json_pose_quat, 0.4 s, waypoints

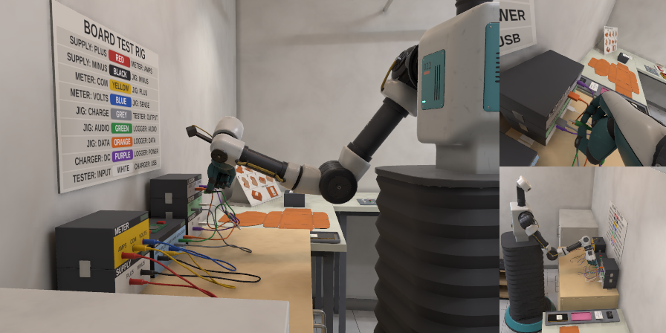R 520 -431 1017, 31 -6 -95, -18 -98 0, 0, tips 17 36 106, 19 54 108, 7 45 63, -10 43 56, -22 42 51. Base. Camera 501 801 1198, -8 -99 -8, -100 8 -1
{"arm": {"position": [0.520, -0.431, 1.017], "rotation": [0.015, 0.984, -0.087, 0.156], "gripper": 0.000, "thumb": [0.017, 0.036, 0.106], "index": [0.019, 0.054, 0.108], "middle": [0.007, 0.045, 0.063], "ring": [-0.010, 0.043, 0.056], "little": [-0.022, 0.042, 0.051]}, "base": [0.000, 0.000, 0.000]}

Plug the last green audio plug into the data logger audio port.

{"arm": {"position": [0.540, -0.435, 1.018], "rotation": [0.021, 0.976, -0.120, 0.178], "thumb": [0.018, 0.040, 0.104], "index": [0.020, 0.049, 0.105], "middle": [0.007, 0.045, 0.064], "ring": [-0.011, 0.043, 0.056], "little": [-0.022, 0.042, 0.052]}}
